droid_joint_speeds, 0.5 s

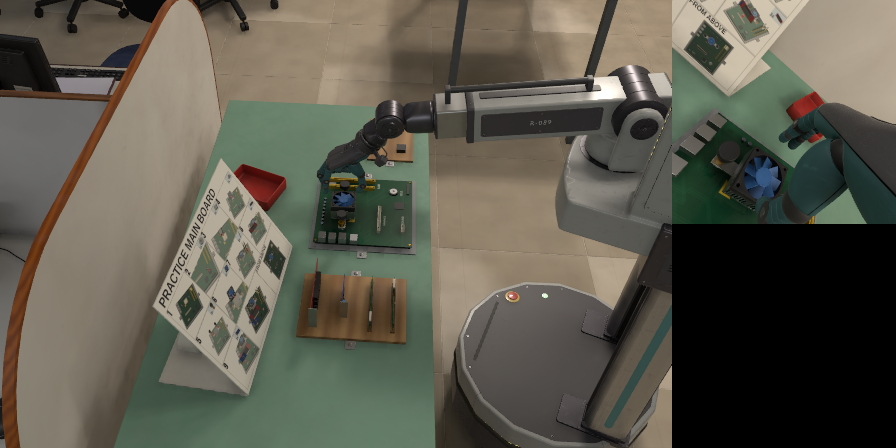R joints -22 83 49 -1 -47 2, 628 255 102, -2 0 -100, 93 36 -2, 68, tips 15 6 122, 24 89 123, 7 90 123, -9 31 78, -18 32 70. Torso joints 688. Base. Camera 96 1384 1228, 31 -63 -71, -90 -44 0

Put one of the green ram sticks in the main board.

[0.01, 0.00, -0.001, 0.01, 0.00, -0.01, 0.27, 0.000, 0.000, 0.000, 0.000, 0.000, 0.000, 0.000, 0.000, 0.000, 0.000, 0.000, 0.000, 0.000, 0.000, 0.000, 0.000, 0.029, -0.136, 0.001]
